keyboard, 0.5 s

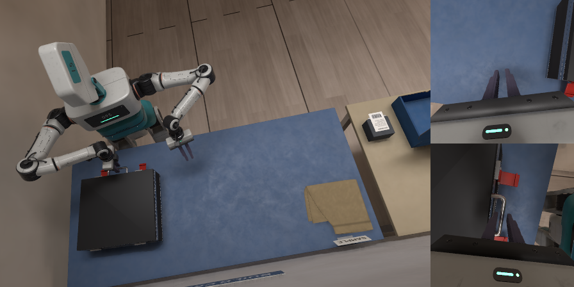R -730 1422 435, -13 99 -9, -13 7 99, 26. L -298 1350 462, 15 93 -34, -92 0 -40, 18. Base. Camera 1556, -11 92 36, 99 12 0

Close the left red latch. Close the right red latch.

R> a5 r61 w7
